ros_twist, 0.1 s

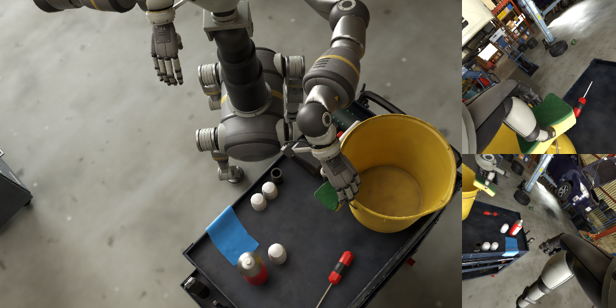R 429 -50 1457, 0 0 -100, 100 0 0, 81, tips 13 -10 103, 18 89 104, 3 90 105, -11 90 102, -24 88 86. L 716 298 1306, 5 0 -100, -85 -52 -4, 46, tips 13 -9 105, 17 -67 105, 3 -67 105, -11 -64 103, -23 -64 92. Camera 1120 253 2461, -40 -16 -90, 0 99 -17

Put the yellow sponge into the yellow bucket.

right_twist: {linear: {x: 0.000, y: 0.000, z: 0.000}, angular: {x: 0.00, y: 0.00, z: 0.00}}
right_gripper: {position: 0.081}
right_thumb: {thumb_x: 0.000, thumb_y: 0.000, thumb_z: 0.000}
right_index: {index_x: 0.000, index_y: 0.000, index_z: 0.000}
right_middle: {middle_x: 0.000, middle_y: 0.000, middle_z: 0.000}
right_ring: {ring_x: 0.000, ring_y: 0.000, ring_z: 0.000}
right_little: {little_x: 0.000, little_y: 0.000, little_z: 0.000}
left_twist: {linear: {x: -0.111, y: 0.204, z: 0.032}, angular: {x: 0.09, y: 0.03, z: -0.58}}
left_gripper: {position: 0.032}
left_thumb: {thumb_x: 0.000, thumb_y: 0.000, thumb_z: 0.000}
left_index: {index_x: 0.000, index_y: -0.009, index_z: 0.001}
left_middle: {middle_x: 0.000, middle_y: 0.000, middle_z: 0.000}
left_ring: {ring_x: 0.000, ring_y: 0.000, ring_z: 0.000}
left_little: {little_x: 0.000, little_y: 0.000, little_z: 0.000}
